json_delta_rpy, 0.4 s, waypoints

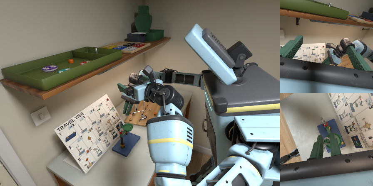R 547 -45 252, 24 45 -86, 88 -47 0, 16. L 450 105 526, 74 -67 -7, -68 -74 1, 110. Base. Camera 294 649 782, 20 -85 -48, -98 -21 -4

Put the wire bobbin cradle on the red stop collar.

{"right": {"position": {"x": 26.2, "y": 56.5, "z": 0.5}, "rotation": {"roll": 0.1, "pitch": 0.5, "yaw": 0.8}, "grip": 0.00}, "left": {"position": {"x": -0.2, "y": -0.5, "z": 0.1}}}
